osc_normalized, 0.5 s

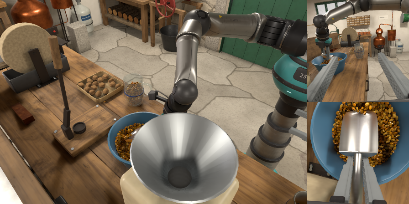R 523 -278 127, 21 -28 -94, -98 -11 -18, 17. L 259 48 240, 13 -99 7, -99 -13 1, 80. Camera 872 43 723, -54 -52 -67, -68 73 -1

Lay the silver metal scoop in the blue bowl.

[-0.011, -0.015, -0.204, -0.169, -0.028, 0.048, 1.00, 0.000, 0.000, 0.000, 0.000, 0.000, 0.000, -1.00]
